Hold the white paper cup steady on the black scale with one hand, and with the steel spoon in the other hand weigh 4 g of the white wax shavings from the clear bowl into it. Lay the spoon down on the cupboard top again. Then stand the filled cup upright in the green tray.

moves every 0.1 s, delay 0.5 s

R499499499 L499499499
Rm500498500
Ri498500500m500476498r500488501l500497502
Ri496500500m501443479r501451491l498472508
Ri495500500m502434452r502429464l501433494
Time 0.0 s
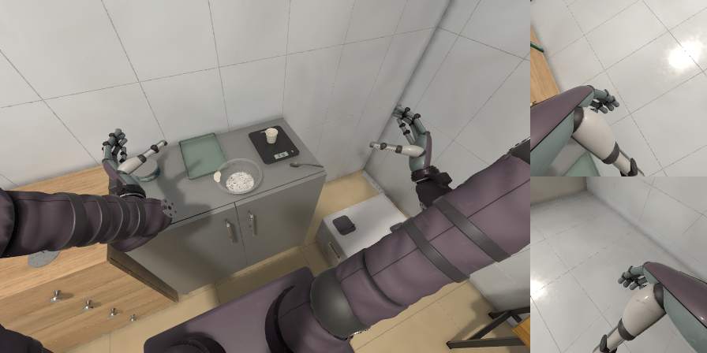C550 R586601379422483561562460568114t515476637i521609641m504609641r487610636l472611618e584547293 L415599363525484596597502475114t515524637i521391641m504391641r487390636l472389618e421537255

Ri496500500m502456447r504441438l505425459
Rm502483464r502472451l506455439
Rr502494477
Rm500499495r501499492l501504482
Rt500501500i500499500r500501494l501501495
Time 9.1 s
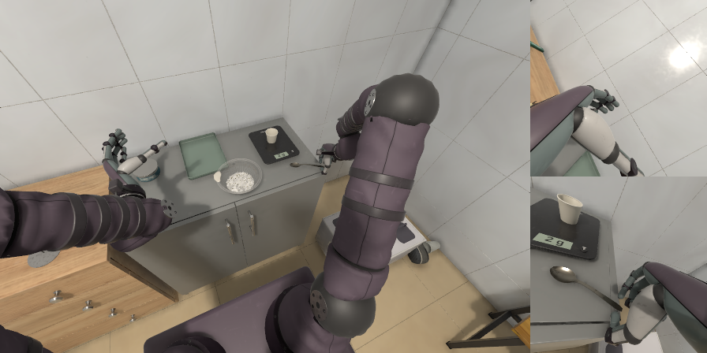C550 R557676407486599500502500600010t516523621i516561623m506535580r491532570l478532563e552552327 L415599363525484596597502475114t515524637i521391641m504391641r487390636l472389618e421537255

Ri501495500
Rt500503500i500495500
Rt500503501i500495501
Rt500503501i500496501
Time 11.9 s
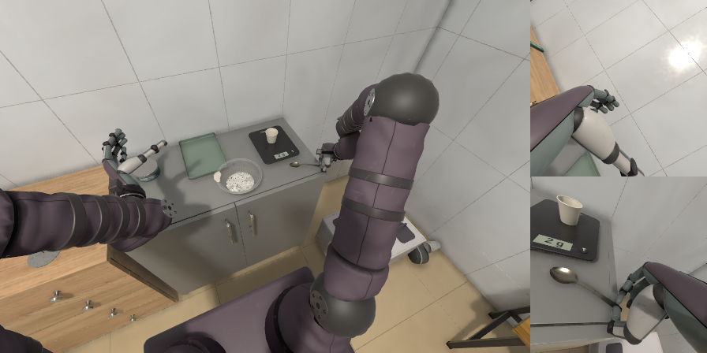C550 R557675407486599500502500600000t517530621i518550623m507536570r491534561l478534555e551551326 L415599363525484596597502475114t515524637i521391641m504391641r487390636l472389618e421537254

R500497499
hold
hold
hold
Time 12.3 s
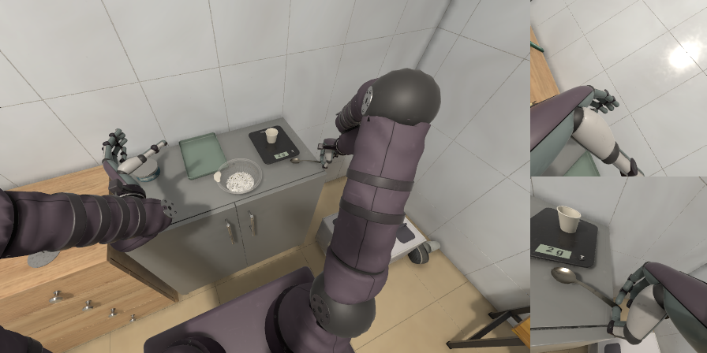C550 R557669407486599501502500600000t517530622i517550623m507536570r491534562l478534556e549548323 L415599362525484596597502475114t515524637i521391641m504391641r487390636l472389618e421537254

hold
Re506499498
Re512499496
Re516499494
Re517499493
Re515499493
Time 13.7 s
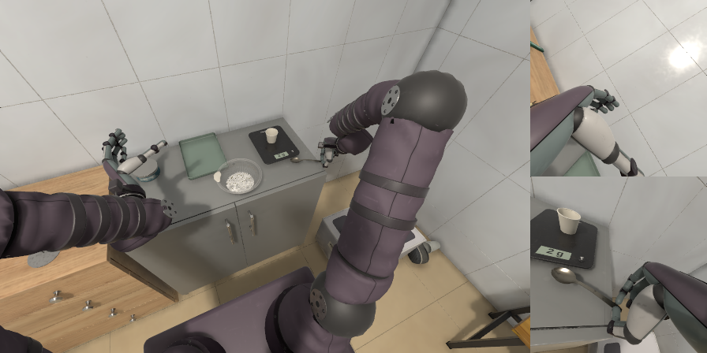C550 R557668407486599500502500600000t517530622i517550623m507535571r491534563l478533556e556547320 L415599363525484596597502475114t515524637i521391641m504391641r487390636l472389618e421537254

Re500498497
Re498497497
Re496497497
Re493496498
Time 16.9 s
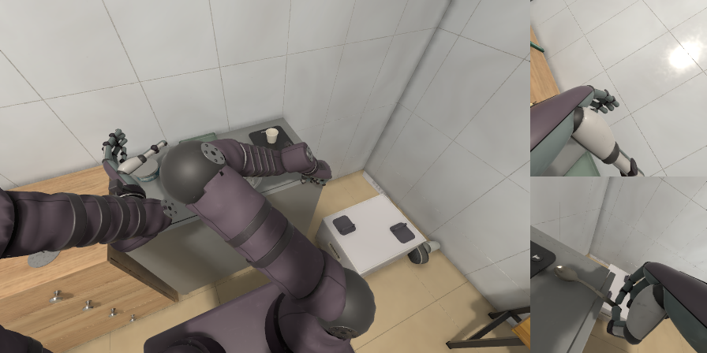C550 R542670383496599515595500531000t517531621i517550623m507536569r491535561l478534555e468571303 L416600363525484596597502475114t515524637i521391641m504391641r487390636l472389618e422537255

R478500502500526500500e501505509
R478500504500527500500
R478500506500527500500
R478501508499527500500
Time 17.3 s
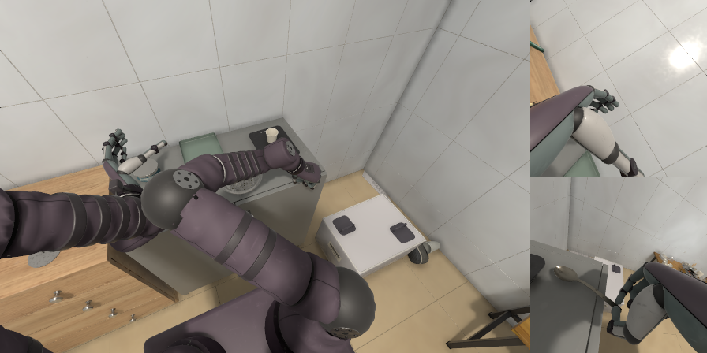C550 R534670382500599516600499503000t517531621i517550623m507536569r491535561l478534555e462579300 L415600363525484596597502475114t515524637i521391641m504391641r487390636l472389618e422537255

R479503509499526501500
R480504511499526501500
R480505513500526501500
R481505514500526500500
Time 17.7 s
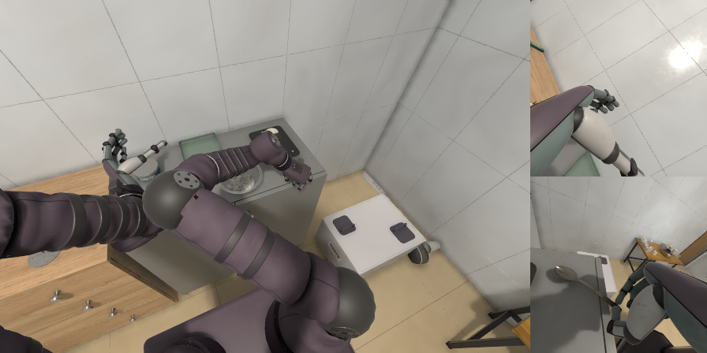C550 R527670382505599515597499475000t517531621i517550623m507536569r491535561l478534555e462581303 L415599362525484596597502475114t515524637i521391641m504391641r487390636l472389618e422537255

R482506515500526500500
R484506516500525501500
R487507516500522501500
R491508513499516502500
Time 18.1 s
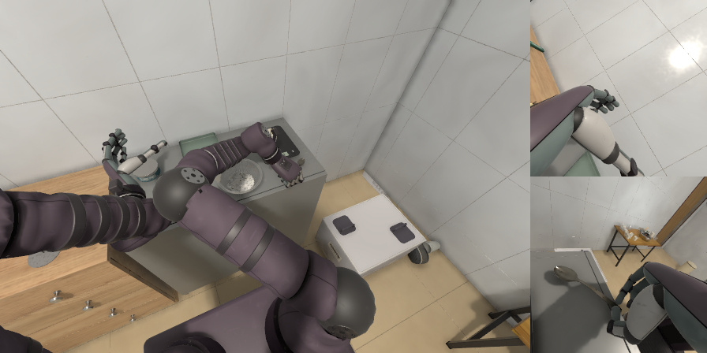C550 R521671385509599513586499449000t517531621i517550623m507536569r491535561l478534555e464585310 L415599362525484596597502475114t515524637i521391641m504391641r487390636l472389618e422537254

R494509508499510502500
R497507504
Rt500502499i501497498
Rt500501500i500499500
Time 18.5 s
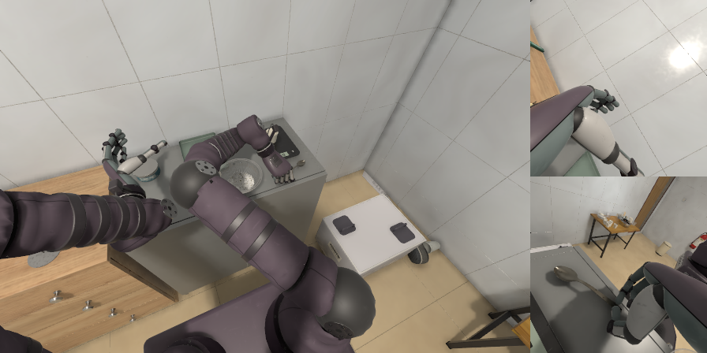C550 R515673390512599510569499427000t517531621i517550623m507536569r491535561l478534555e467590320 L415599362525484596597502475114t515524637i521391641m504391641r487390636l472389618e422537254

Rt500499500i500501500
Rt499496501i499504500
Rt499494501i499507500m500500501
Rt499491501i499512500m500498504r500498504l500498504
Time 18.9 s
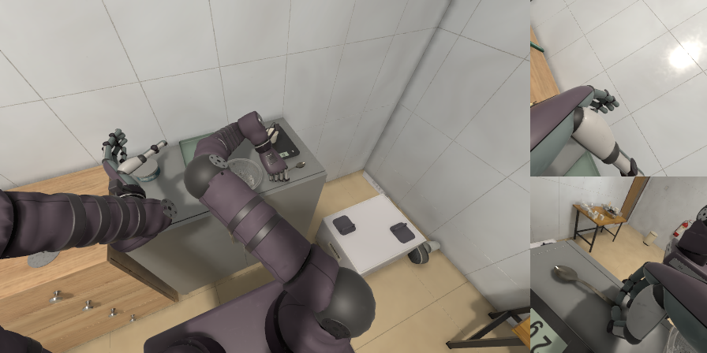C550 R513676392512599508560499420000t517531621i517550623m507536569r491535561l478534555e470592324 L415599362525484596597502475114t515524637i521391641m504391641r487390636l472389618e422537254

Rt499492501i499509500m500499507r500498506l500498505
Rt499494500m500500507r500499507l500498505
Rm500500506r500499505l500499504
Rr500499503
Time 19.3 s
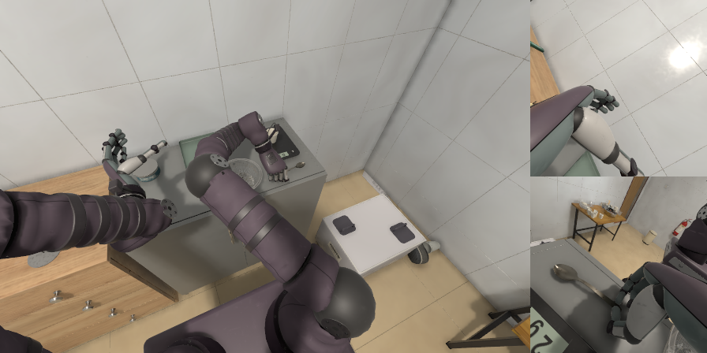C550 R513676393512599508560499420002t517528622i517553623m507536569r491535561l478534555e470592324 L415599362525484596597502475114t515524637i521391641m504391641r487390636l472389618e422537254

Rt499500499
Rm500500501r500500501
R501498499t500501500
Rt501502500
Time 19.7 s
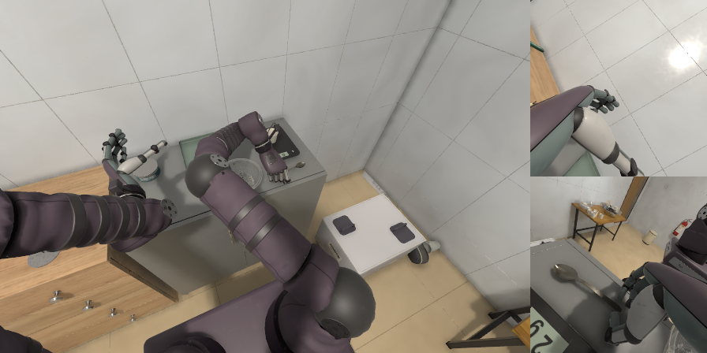C550 R513676393512599508560500420015t516520622i516563623m507535577r491533567l478532560e470592324 L415599362525484596597502475114t515524637i521391641m504391641r487390636l472389618e422537254

R501495499
R500491499
R500482500
R500466500
R500449500
R500435499
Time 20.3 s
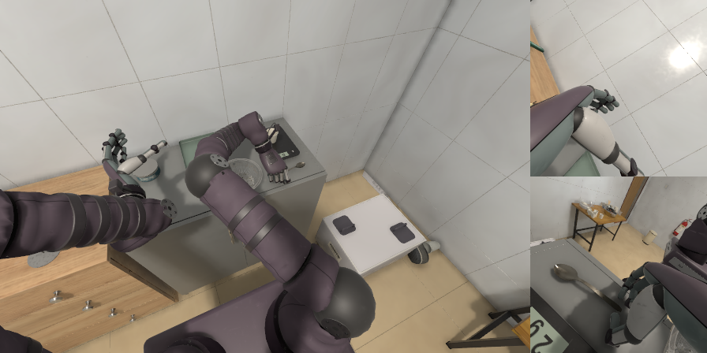C550 R513676392512599508560499420014t516521621i516563623m507535580r491532570l478532562e470592324 L415599362525484596597502475114t515524637i521391641m504391641r487390636l472389618e422537254

R501430499
R501435499e508475492
R501447499
R501466499
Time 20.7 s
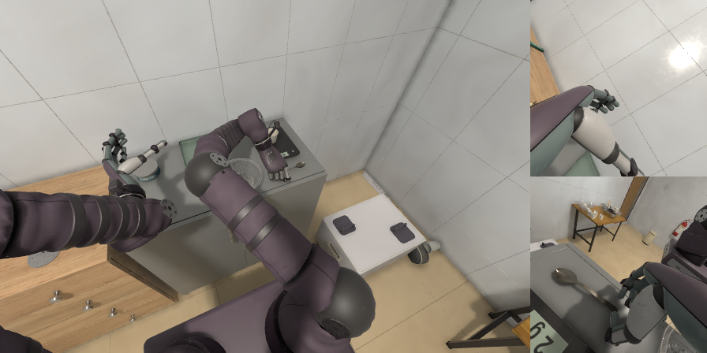C550 R513670393512599508560500420013t516521621i516563623m507535580r491532570l478532562e471588323 L415599362525484596597502475114t515524637i521391641m504391641r487390636l472389618e422537254

hold
hold
hold
hold
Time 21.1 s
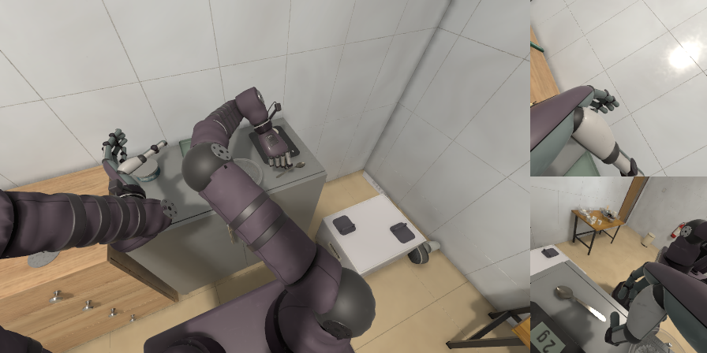C550 R513649393512599508560500420013t516521621i516563623m507535580r491532570l478532562e473579320 L415599362525484596597502475114t515524637i521391641m504391641r487390636l472389618e422537254

hold
hold
hold
R501500500
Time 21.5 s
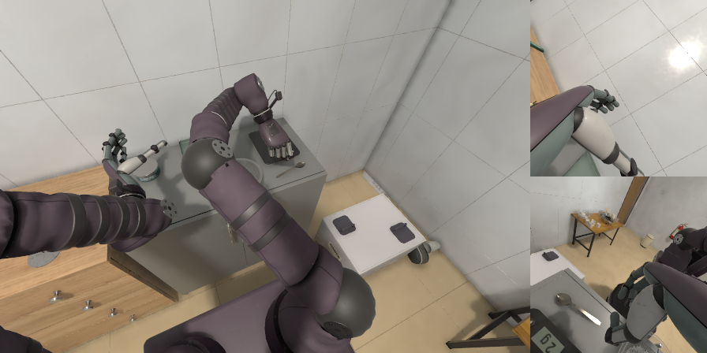C550 R513643393512599508560500420013t516521621i516563623m507535580r491532570l478532562e474577319 L415599362525484596597502475114t515524637i521391641m504391641r487390636l472389618e422537254

hold
hold
R501499499
R501499499
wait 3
Li499500500m500510500r500503500
Li497500500m500538492r500523498l499513506
Li495500500m501562468r502563479l500550505
Li495500500m502559445r503570450l503577477
Lm502533456r503548443l506561444
Ll505527445
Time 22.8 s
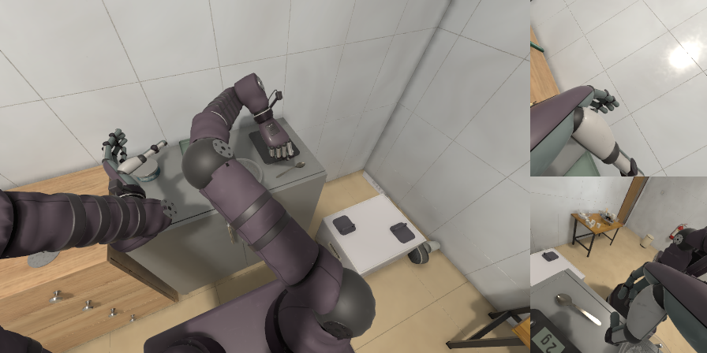C550 R513643393512599508560499420013t516521621i516563623m507535580r491532570l478532562e474577319 L415599362525484596597502475114t515524637i521391641m504393641r487391636l472389618e422537254

Lm501502491l502500470
Lm500500494r500500493l501498490
Rt500500501 Lm500500495r500499494l501499495
Rt500496506i500506505m499500506 Lr500499496
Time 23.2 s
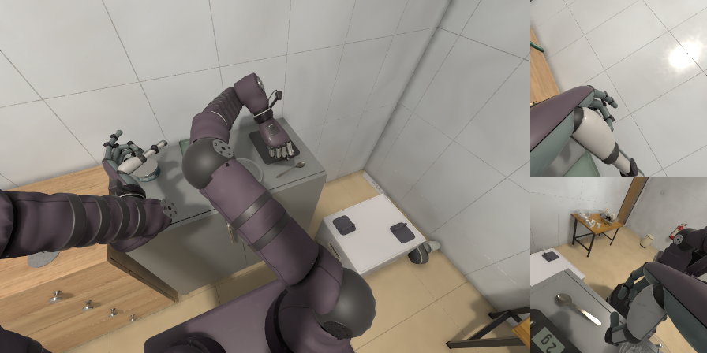C550 R513643393512599508560499420013t516521621i516563623m507535580r491532570l478532562e474577319 L415599362525484596597502475083t515525637i515391641m506463590r490466589l475468595e422537254

Rt501484515i501521513m498506526 Ll500500499
Rt502466517i503533516m498531551
Rt500462509i507537510m500566551
Rt499471500i505524503m501558530
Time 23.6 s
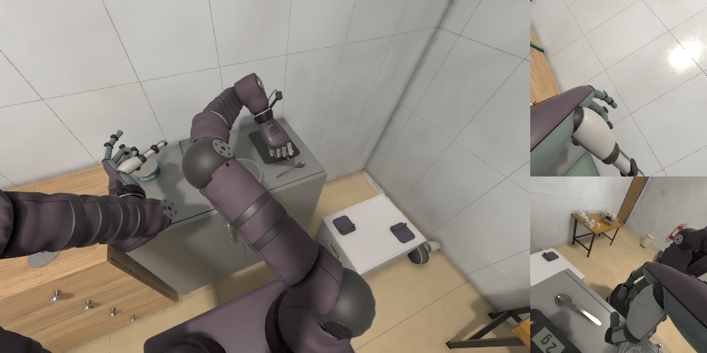C550 R513643393512599508560499420013t516521621i516563623m507535580r491532570l478532562e474577319 L415599362525484596597502475082t515525637i515391641m506465581r491468571l478469564e422537254

Rt498487497i505512500m501535507
Rm501518500
hold
Rt500499500
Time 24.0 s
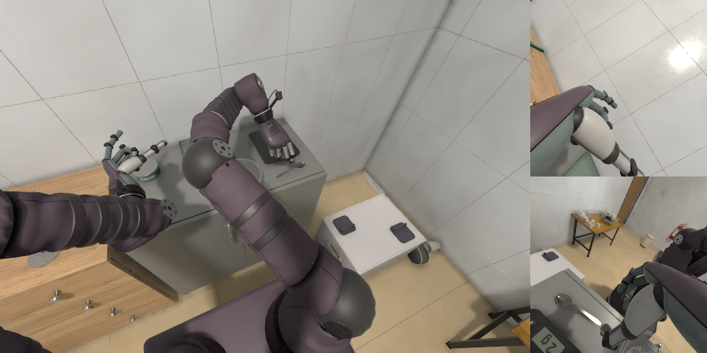C550 R513643393512599508560499420078t517489640i519598640m505566633r491532570l478532562e474577319 L415599362525484596597502475082t515525637i515391641m506465580r491468570l478469563e422537254

hold
R501500501500498500500
R500502503499496501500
R499504507498492502500
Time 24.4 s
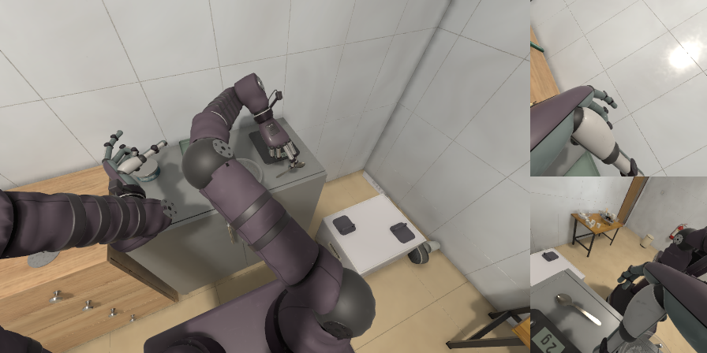C550 R513643393512599508560499420114t515476637i524610640m506608640r491532570l478532562e474577319 L415599362525484596597502475082t515525637i515391641m506465580r491468570l478469563e422537254

R498507511497488503500e505500506
R497509515496483504500e507499508
R495511519495478505500e509498509
R493513523494473506500e510499510
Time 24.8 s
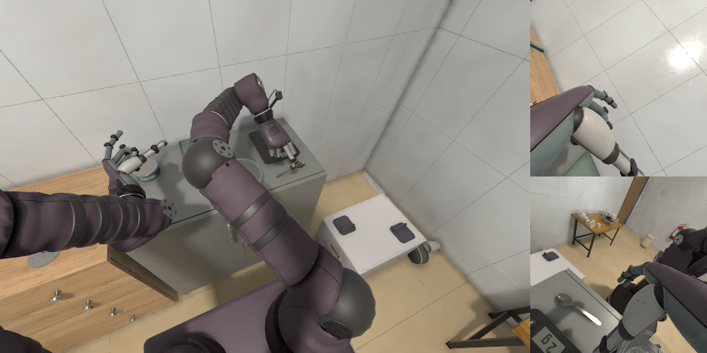C550 R513643393511599508561499421114t515475637i524610640m506610640r491532570l478532562e474578320 L415599362525484596597502475082t515525637i515391641m506465580r491468570l478469563e422537254

R491515527494469507500e511499511
R488515531493464508500e512499512
R485515534493460509500e514498513
R480515537492455509500e515498514
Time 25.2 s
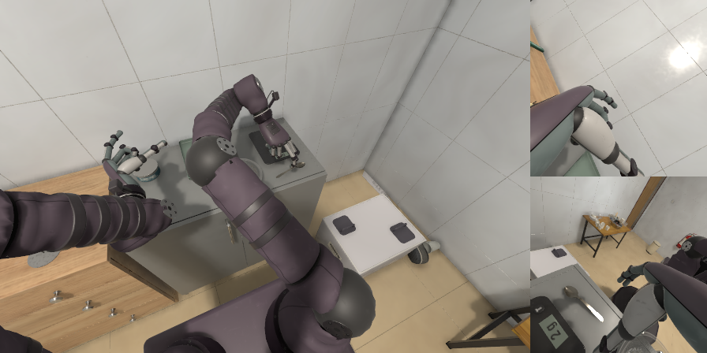C550 R512646397507600505572499431114t515475637i524610640m506610640r491532570l478532562e476577322 L415599362525484596597502475082t515525637i515391641m506465580r491468570l478469563e422537254

R476513540493451509500e517497515
R472510544493447509500e519497515
R470507550496443508500e523495516
R472502558502443506500e528492516
